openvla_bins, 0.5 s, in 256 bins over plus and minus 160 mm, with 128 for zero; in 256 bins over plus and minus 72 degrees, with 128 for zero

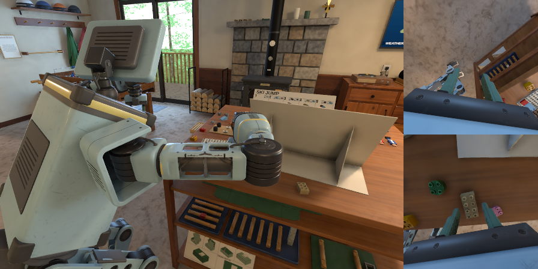R 163 134 875, 0 90 44, 96 12 -26, 50. L -353 -100 1131, 0 90 43, 98 -9 19, 50. Base. Camera 540, 0 -90 -43

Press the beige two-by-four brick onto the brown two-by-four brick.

127 143 135 128 129 128 117 128 128 128 128 128 128 117 128 128 128
